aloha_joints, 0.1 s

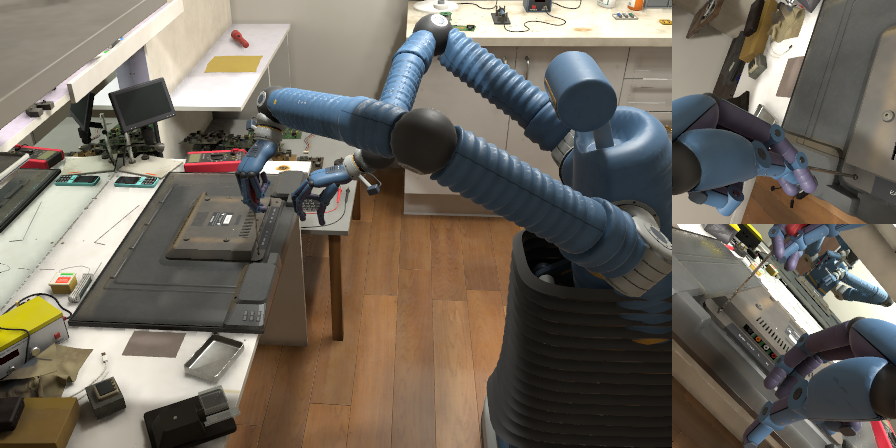R joints 141 31 -118 120 48 -63 98, 766 -16 87, 34 5 -94, 93 13 34, 35, tips 15 17 144, 24 66 142, 7 66 142, -8 32 70. L joints 144 13 -123 77 98 -98 106, 872 81 173, -14 8 -99, -52 -85 1, 0, tips 16 -50 142, 24 -36 140, 5 -46 142, -9 -36 58. Torso joints 118. Camera 533 1428 952, 10 -85 -52, -99 -10 -3
[2.514, 0.224, -2.146, 1.340, 1.708, -1.716, 1.845, 0.00, 0.016, -0.050, 0.142, 0.024, -0.036, 0.140, 0.005, -0.046, 0.142, -0.009, -0.036, 0.058, 2.468, 0.541, -2.056, 2.090, 0.839, -1.093, 1.709, 0.30, 0.015, 0.017, 0.144, 0.024, 0.066, 0.142, 0.007, 0.066, 0.142, -0.008, 0.032, 0.070, 0.118]

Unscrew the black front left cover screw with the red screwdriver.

[2.448, 0.138, -2.166, 1.125, 1.881, -1.941, 2.142, 0.00, 0.018, -0.075, 0.134, 0.018, -0.028, 0.135, 0.004, -0.026, 0.132, -0.009, -0.036, 0.058, 2.469, 0.541, -2.055, 2.091, 0.839, -1.093, 1.709, 0.30, 0.015, 0.017, 0.144, 0.024, 0.066, 0.142, 0.007, 0.066, 0.142, -0.008, 0.031, 0.070, 0.118]
